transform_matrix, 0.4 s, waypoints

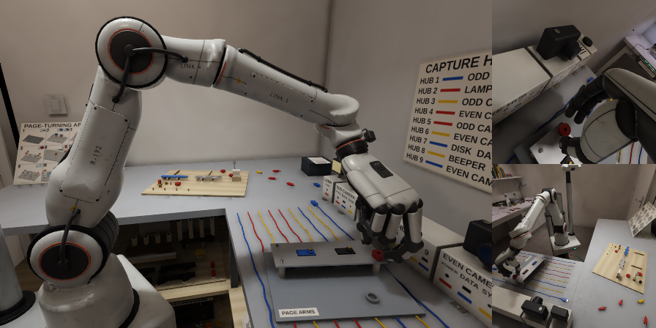R 497 -416 80, 1 2 -100, -32 -95 -2, 34, tips 21 39 177, 34 94 178, 9 93 178, -14 57 91, -30 56 80. Base. Camera -17 -500 380, 71 65 -27, 67 -74 0
matrix: 0.946 -0.324 0.013 0.497 -0.324 -0.946 0.016 -0.416 0.007 -0.019 -1.000 0.080; gripper: 0.034; thumb: 0.021 0.039 0.177; index: 0.034 0.094 0.178; middle: 0.009 0.093 0.178; ring: -0.014 0.057 0.091; little: -0.030 0.056 0.080
base: 0.000 0.000 0.000

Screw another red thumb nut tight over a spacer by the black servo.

matrix: 0.975 -0.223 0.011 0.518 -0.224 -0.975 0.017 -0.355 0.007 -0.019 -1.000 0.109; thumb: 0.021 0.038 0.177; index: 0.033 0.094 0.178; middle: 0.009 0.094 0.178; ring: -0.014 0.057 0.094; little: -0.030 0.056 0.084
